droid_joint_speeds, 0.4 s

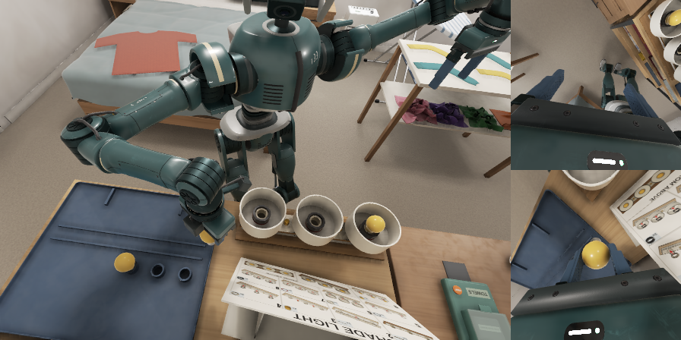R joints 83 74 -69 112 -87 105 -74, 394 -361 202, 0 -1 -100, 93 37 0, 47. L joints 149 63 -112 102 -57 115 -139, 351 332 401, 0 0 -100, 0 -100 0, 110. Torso joints 436. Base. Camera 609 -397 736, -50 31 -81, 45 89 7

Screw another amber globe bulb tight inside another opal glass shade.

[0.00, -0.48, 0.02, 0.03, -0.03, 0.06, -0.87, 0.62, 0.00, 0.00, 0.00, 0.00, 0.00, 0.00, 0.00, 0.00, 0.000, 0.000, 0.000, 0.000]
